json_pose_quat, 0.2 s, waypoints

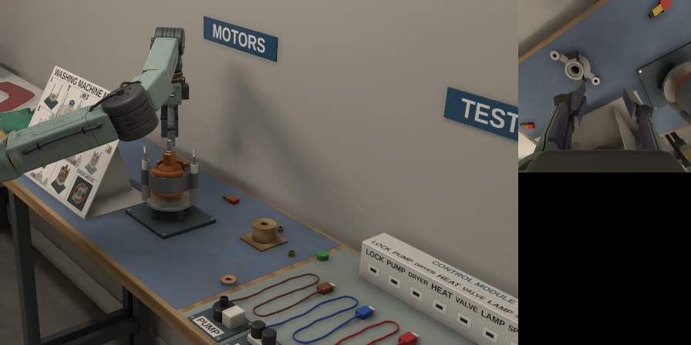R 742 31 141, -1 0 -100, -49 -87 1, 58. Base. Camera -238 -1481 791, 60 70 -38, 77 -64 4
{"arm": {"position": [0.742, 0.031, 0.141], "rotation": [0.002, 0.967, -0.255, -0.003], "gripper": 0.058}, "base": [0.000, 0.000, 0.000]}

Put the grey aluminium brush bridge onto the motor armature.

{"arm": {"position": [0.771, 0.064, 0.108], "rotation": [0.000, 0.978, -0.207, 0.000]}}
